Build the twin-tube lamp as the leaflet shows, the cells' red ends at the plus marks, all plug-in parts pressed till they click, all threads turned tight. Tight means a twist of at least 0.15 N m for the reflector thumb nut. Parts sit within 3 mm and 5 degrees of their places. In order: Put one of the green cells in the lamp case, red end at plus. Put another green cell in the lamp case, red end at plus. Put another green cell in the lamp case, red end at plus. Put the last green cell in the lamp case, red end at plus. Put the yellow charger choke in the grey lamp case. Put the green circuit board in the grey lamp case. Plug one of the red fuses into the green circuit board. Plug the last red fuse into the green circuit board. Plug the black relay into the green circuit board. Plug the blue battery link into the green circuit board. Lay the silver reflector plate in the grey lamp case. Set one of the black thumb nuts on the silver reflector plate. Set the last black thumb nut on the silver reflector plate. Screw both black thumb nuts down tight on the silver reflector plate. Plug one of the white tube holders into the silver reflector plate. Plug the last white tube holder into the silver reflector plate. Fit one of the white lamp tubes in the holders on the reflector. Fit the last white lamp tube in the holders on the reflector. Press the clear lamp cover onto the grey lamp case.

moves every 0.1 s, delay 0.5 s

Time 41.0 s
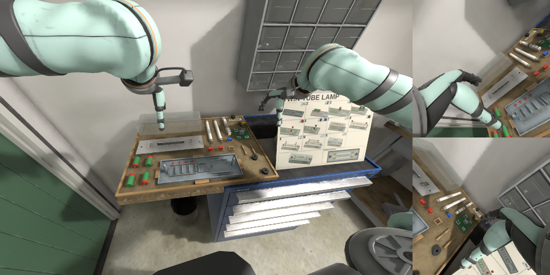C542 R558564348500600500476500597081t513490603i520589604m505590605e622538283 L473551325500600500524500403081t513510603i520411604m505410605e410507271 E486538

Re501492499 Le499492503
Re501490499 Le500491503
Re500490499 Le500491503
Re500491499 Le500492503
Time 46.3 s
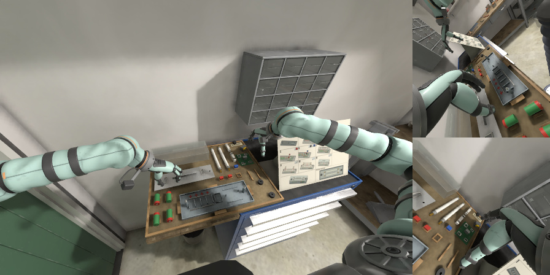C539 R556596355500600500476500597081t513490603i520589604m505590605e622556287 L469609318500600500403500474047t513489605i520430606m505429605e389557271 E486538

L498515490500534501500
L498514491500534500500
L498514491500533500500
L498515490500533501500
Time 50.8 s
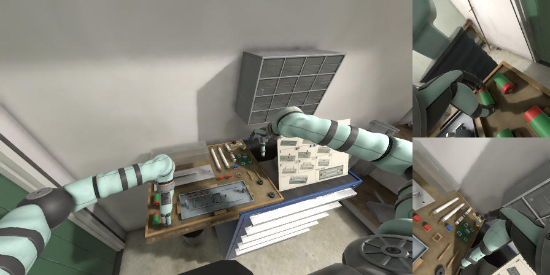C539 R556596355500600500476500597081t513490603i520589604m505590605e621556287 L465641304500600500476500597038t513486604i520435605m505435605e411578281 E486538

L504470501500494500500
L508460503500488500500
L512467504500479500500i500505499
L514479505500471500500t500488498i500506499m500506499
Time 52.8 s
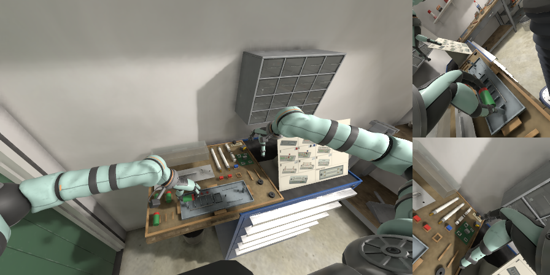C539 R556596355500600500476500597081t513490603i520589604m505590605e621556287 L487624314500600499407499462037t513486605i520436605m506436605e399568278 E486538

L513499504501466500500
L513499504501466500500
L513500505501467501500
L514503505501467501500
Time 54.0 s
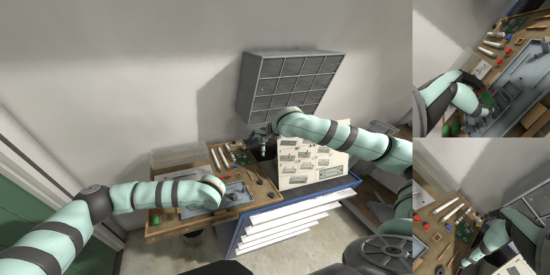C539 R556596355500600500476500597081t513490603i520589604m505590605e621556287 L504633321500600499522499402037t513486605i520436605m506436605e435584285 E486538

hold
Lt500490499
hold
hold
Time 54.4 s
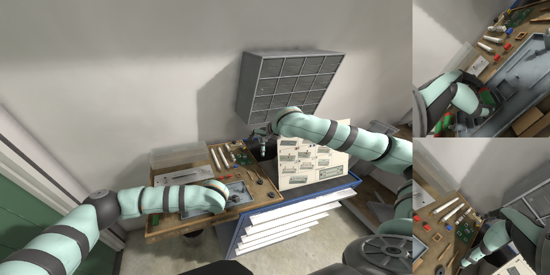C539 R556596355500600500476500597081t513490603i520589604m505590605e621556287 L505637321500600500524500403037t514486604i520436605m506436605e437587285 E486538

L500499498
L501500498501500500500
hold
L500499498
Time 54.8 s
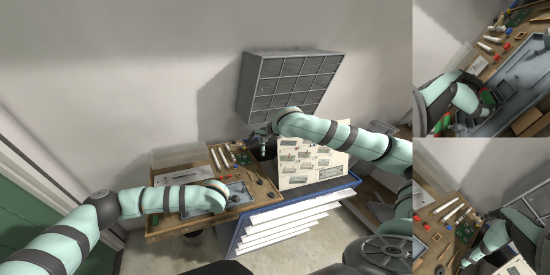C539 R556596355500600500476500597081t513490603i520589604m505590605e621556287 L505637321500600500524500403038t514486605i520436605m506436605e437587285 E486538

L499501498
L499504498
L499505498
L499504499
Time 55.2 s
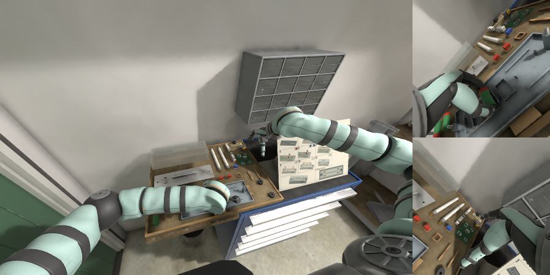C539 R556596355500600500476500597081t513490603i520589604m505590605e621556287 L506637321500600501524500403038t513486605i520436605m506436605e437587284 E486538

L499503499
hold
hold
hold
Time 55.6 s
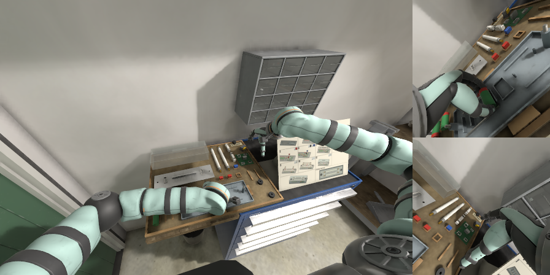C539 R556596355500600500476500597081t513490603i520589604m505590605e621556287 L506639321500600500524500403038t513486605i520436605m506436605e437588284 E486538

hold
Lt500495500i500502500m500502500
Lt500499500i500501500m500501500
Lt500501500i500499500m500499500
Lt500501500i500498500m500498500
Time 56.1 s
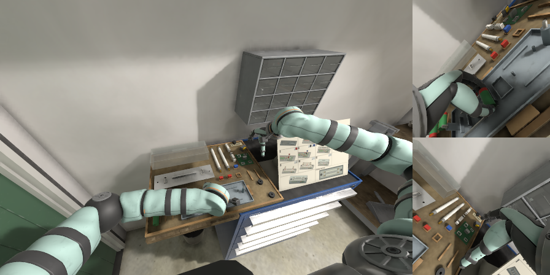C539 R556596355500600500476500597081t513490603i520589604m505590605e621556287 L506640321500600501524500403038t513486605i520436605m506436605e438588284 E486538

Lt500502500i500497500m500497500
Lt500503500i500497500m500497500
Lt500508500i500492500m500492500
Lt500508500i500492500m500492500
hold
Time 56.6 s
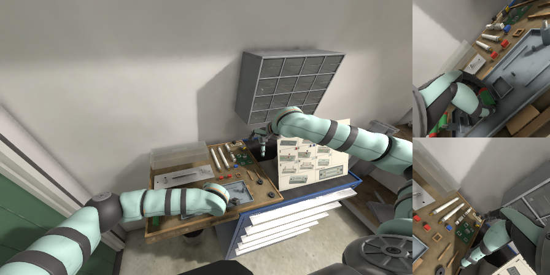C539 R556596355500600500476500597081t513490603i520589604m505590605e621556287 L506640321500600501524500403041t513488605i520435605m506435605e438588284 E486538

hold
hold
Lt499500500
L500497499
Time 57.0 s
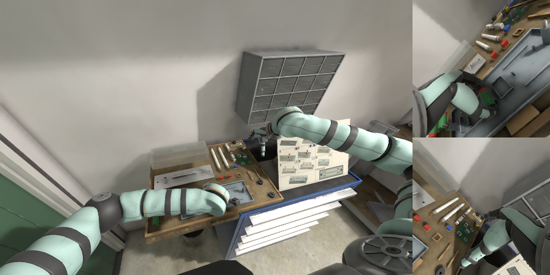C539 R556596355500600500476500597081t513490603i520589604m505590605e621556287 L506640321500600500524500403054t513494605i520427605m506427605e438588284 E486538

L499495499
L499491498e500494503
L499487498
L495479499
L487467500
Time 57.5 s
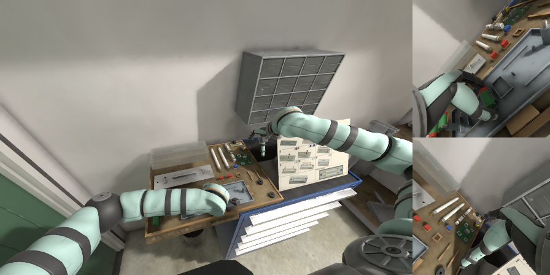C539 R556596355500600500476500597081t513490603i520589604m505590605e621556287 L506640321500600501524500403059t513497605i520425605m506425605e438588284 E486538

L474468501
L460480502
L451490502
L448496502
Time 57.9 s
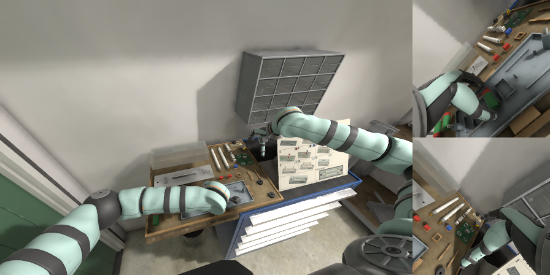C539 R556596355500600500476500597081t513490603i520589604m505590605e621556287 L505635321500600501524501403059t512497605i520425605m506425605e436585285 E486538

L448499502499500501500e455492485
L450500502e459491483
L455506502
L462516501
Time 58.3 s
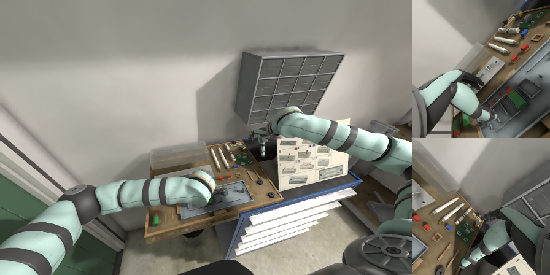C539 R556596355500600500476500597081t513490603i520589604m505590605e621556287 L489625322501600501524501403059t512497605i520425605m506425605e421581284 E486538

L473522501
L486520500
L494514499
L498508499
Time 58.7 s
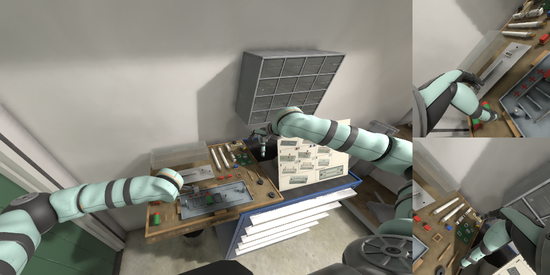C539 R556596355500600500476500597081t513490603i520589604m505590605e621556287 L468627324500600500524500403059t512497605i520425605m506425605e403579276 E486538

hold
hold
hold
hold
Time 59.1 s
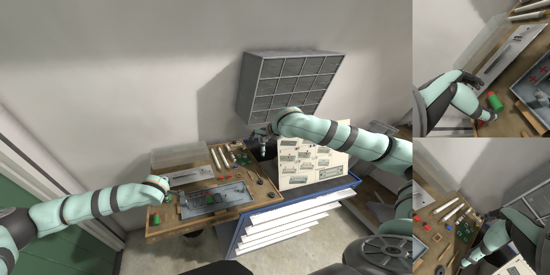C539 R556596355500600500476500597081t513490603i520589604m505590605e621556287 L461635324500600500524500403059t512497605i520425605m506425605e398582271 E486538

hold
L499499499
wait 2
L500505498t500499500i500503500m500503500
L501511497t500497500i500505500m500505500
L501511498
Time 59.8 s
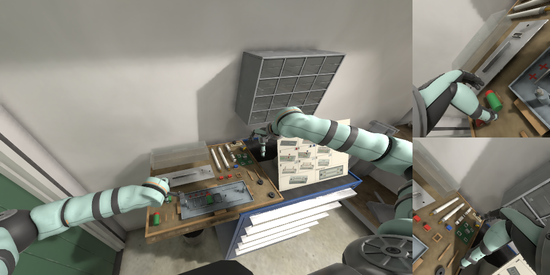C539 R556596355500600500476500597081t513490603i520589604m505590605e621556287 L460636324500600500524500403059t512497605i520425605m506425605e398583271 E486538

L500507499t500497500
Lt500497500
Li499502500m500502500
L499499498t500500499i499500500m499500500
Lt500498500i500501500m500501500
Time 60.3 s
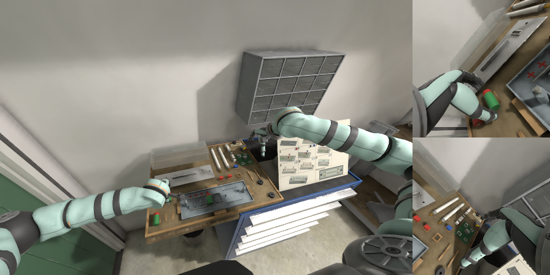C539 R556596355500600500476500597081t513490603i520589604m505590605e621556287 L461640324500600500524500403054t513495605i520428605m506428605e399585270 E486538

Lt500499500i500503500m500503500
Lt500495500i500505500m500505500
Li500505500m500505500
Lt500496500i500505500m500505500
Lt500496500i500505500m500505500
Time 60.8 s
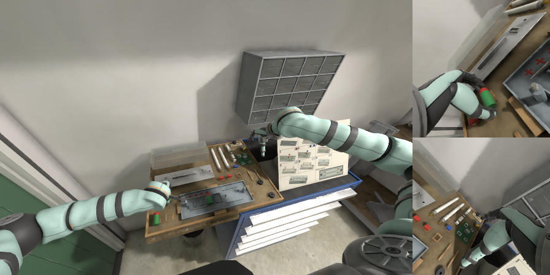C539 R556596355500600500476500597081t513490603i520589604m505590605e621556287 L461641324500600500524500403049t513492604i520430605m505430605e399586270 E486538

Lt500500499i500501500m500501500
Lt500494499i500502499m500502499
Lt501487498i500504499m500504498
Lt501484498i499507499m500506498
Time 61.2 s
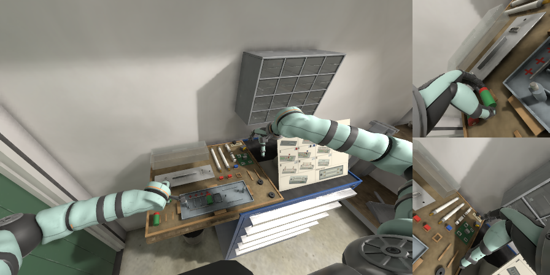C539 R556596355500600500476500597081t513490603i520589604m505590605e621556287 L461641324500600500524500403041t513489605i520435605m505435605e399586270 E486538

hold
Lt501485498i499508499m500508498
hold
hold
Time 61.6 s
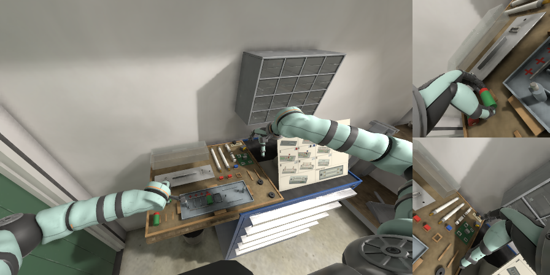C539 R556596355500600500476500597081t513490603i520589604m505590605e621556287 L461641324500600500524500403039t513488604i520437605m505437605e399586270 E486538

L499492499
L500484499
L504472499e499486508
L510463498e503481513
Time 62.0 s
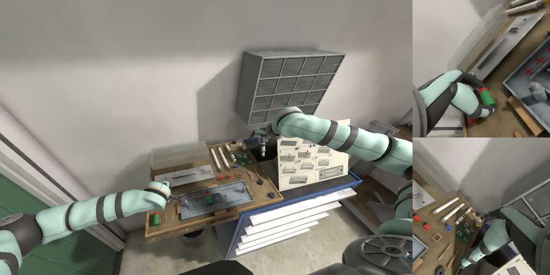C539 R556596355500600500476500597081t513490603i520589604m505590605e621556287 L461641324500600500524500403037t513487604i520437605m506437605e399586270 E486538

L523467496e514487518
L536476495e527494522
L544487494
L547494493
